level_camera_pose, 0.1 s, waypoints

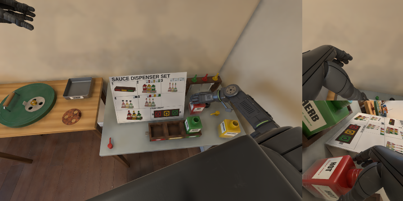R 290 656 430, -3 90 43, -100 0 -6, 81, tips 12 -11 103, 18 88 105, 3 90 105, -10 90 103, -23 88 85. L -308 156 357, 73 58 35, 44 -2 -90, 81, tips 13 10 103, 18 -89 104, 3 -89 105, -11 -90 102, -24 -88 86. Base. Head -20 56. Camera 767, 0 83 56, 100 0 0
R573664357497590543400500494081t500500500i500500500m500500500r500500500l500500500 L423539339573558535544498410081t500500500i500500500m500500500r500500500l500500500 B500500500 E500500

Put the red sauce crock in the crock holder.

R572668357497591542400500494080i500502500m500499501 E503499
